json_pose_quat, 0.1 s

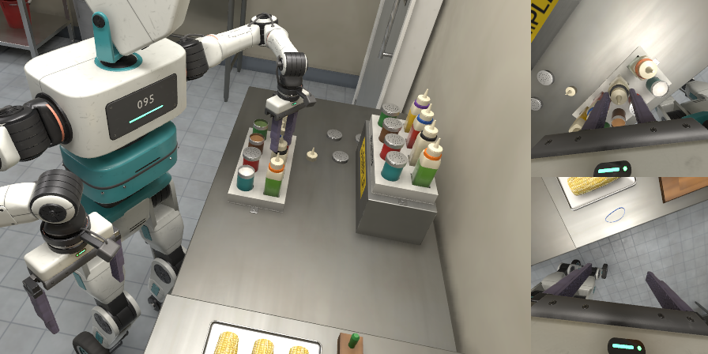R 360 -344 1058, 0 0 -100, 0 -100 0, 128. L 307 362 997, 1 0 -100, -15 -99 0, 47. Base. Camera 828 -559 1780, -39 64 -66, 80 59 11
{"right": {"position": [0.360, -0.344, 1.058], "rotation": [0.000, -1.000, 0.000, 0.000], "gripper": 0.128}, "left": {"position": [0.307, 0.362, 0.997], "rotation": [0.000, -0.997, 0.076, -0.003], "gripper": 0.047}, "base": [0.000, 0.000, 0.000]}

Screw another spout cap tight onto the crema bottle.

{"right": {"position": [0.360, -0.344, 1.057]}, "left": {"rotation": [0.001, -0.992, -0.125, -0.003]}}
